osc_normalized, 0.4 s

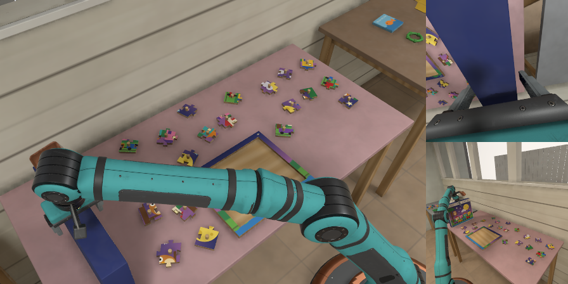R 528 778 293, 21 3 -98, -14 99 0, 92. Camera -29 746 1099, 56 -33 -76, -51 -86 0

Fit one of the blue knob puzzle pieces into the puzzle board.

[-0.036, -0.004, 0.164, 0.000, 0.000, 0.000, -0.68]
